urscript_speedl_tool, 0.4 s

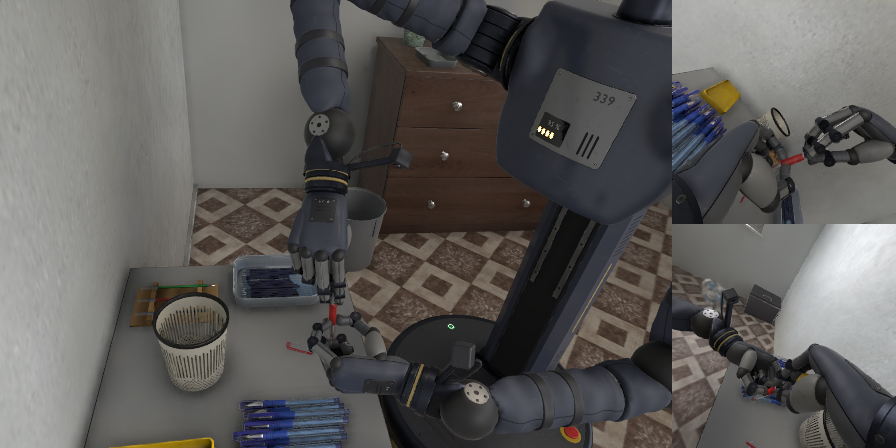R 43 458 481, 11 98 -16, -13 -14 -98, 0, tips 15 39 125, 25 53 126, 6 52 126, -10 42 59, -22 40 54. L 41 506 478, -48 -8 87, 88 -8 47, 0, tips 17 -35 106, 19 -55 108, 6 -44 64, -10 -42 58, -21 -41 52. Camera 1263, 6 58 81, 99 -10 0

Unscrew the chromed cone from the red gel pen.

speedl(in_tool([-0.001, 0.000, -0.001, -0.01, 0.00, -0.64]), a=5) # right
rq_move(255) # right
set_thumb([0.000, 0.000, 0.000]) # right
set_index([0.000, 0.000, 0.000]) # right
set_middle([0.000, 0.000, 0.000]) # right
set_ring([0.000, 0.000, 0.000]) # right
set_little([0.000, 0.000, 0.000]) # right
speedl(in_tool([0.000, 0.000, 0.000, 0.00, 0.00, 0.00]), a=5) # left
rq_move(254) # left
set_thumb([0.000, 0.000, 0.000]) # left
set_index([0.000, 0.000, 0.000]) # left
set_middle([0.000, 0.000, 0.000]) # left
set_ring([0.000, 0.000, 0.000]) # left
set_little([0.000, 0.000, 0.000]) # left
